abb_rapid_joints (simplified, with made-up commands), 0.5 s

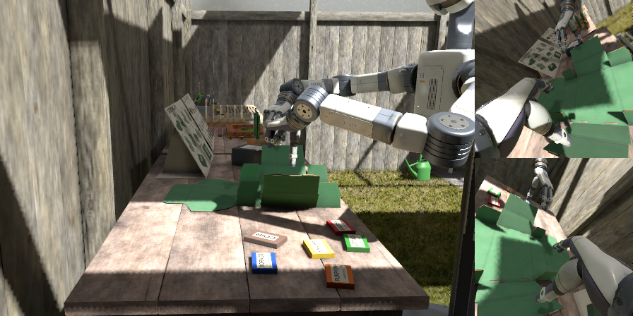R joints 76 59 -79 100 104 -39 -28, 586 -173 175, 16 24 -96, 51 81 29, 96, tips 17 -11 123, 23 104 125, 6 102 126, -9 40 66, -21 39 59. L joints 61 45 -55 89 99 -57 -37, 609 136 175, 11 -27 -96, -38 88 -29, 96, tips 15 12 123, 23 -106 124, 6 -106 125, -10 -40 66, -21 -39 60. Torso joints 659. Base. Camera 789 1378 428, -4 -98 -21, -100 4 0
T_ROB_R: MoveAbsJ [75.8,58.7,-79.4,100.0,104.3,-39.2,-27.6], v10, fine, tool0;
T_ROB_R: g_MoveTo 96.0;
T_ROB_R: Set_thumb [17.0,-11.4,123.3];
T_ROB_R: Set_index [23.3,103.6,125.0];
T_ROB_R: Set_middle [5.9,102.5,125.7];
T_ROB_R: Set_ring [-9.5,40.5,65.8];
T_ROB_R: Set_little [-20.9,39.4,59.5];
T_ROB_L: MoveAbsJ [61.1,45.2,-55.0,89.5,99.3,-56.7,-36.6], v10, fine, tool0;
T_ROB_L: g_MoveTo 96.0;
T_ROB_L: Set_thumb [15.4,12.0,123.1];
T_ROB_L: Set_index [23.3,-105.9,124.1];
T_ROB_L: Set_middle [6.1,-106.3,124.9];
T_ROB_L: Set_ring [-9.6,-39.7,66.2];
T_ROB_L: Set_little [-21.2,-39.4,59.5];
Set_torso [659.2];
Set_base [0.0,0.0,0.0];

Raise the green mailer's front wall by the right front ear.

T_ROB_R: MoveAbsJ [76.1,59.4,-79.4,101.5,104.0,-40.5,-28.7], v20, fine, tool0;
T_ROB_R: g_MoveTo 76.9;
T_ROB_R: Set_thumb [15.5,6.0,124.8];
T_ROB_R: Set_index [24.2,92.3,125.7];
T_ROB_R: Set_middle [6.1,94.5,125.2];
T_ROB_R: Set_ring [-9.5,40.6,65.7];
T_ROB_R: Set_little [-21.0,39.1,60.1];
T_ROB_L: MoveAbsJ [61.7,43.7,-56.2,90.9,97.2,-56.8,-34.6], v20, fine, tool0;
T_ROB_L: Set_thumb [15.9,11.7,123.2];
T_ROB_L: Set_index [23.3,-105.0,124.3];
T_ROB_L: Set_middle [6.5,-106.2,124.7];
T_ROB_L: Set_little [-21.0,-39.5,59.6];
Set_base [-0.1,0.0,0.0];
